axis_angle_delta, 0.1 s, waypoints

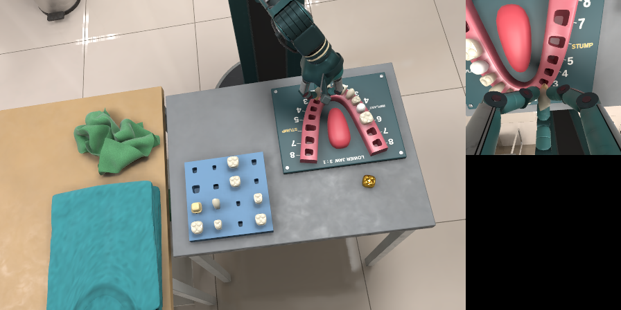R 306 137 103, 1 -1 -100, -46 -89 1, 12, tips 0 -15 152, 12 7 152, -12 7 152. Base. Camera 868 64 1110, -36 -13 -92, -3 99 -12

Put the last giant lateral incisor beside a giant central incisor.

position: -2.0 1.3 -1.2; rotation: 0.23 0.24 0.94 2.1; gripper: 0.0; thumb: 0.0 0.7 -0.4; index: -1.1 -0.6 -0.6; middle: 1.1 -0.6 -0.6
base: 0.1 0.0 0.0
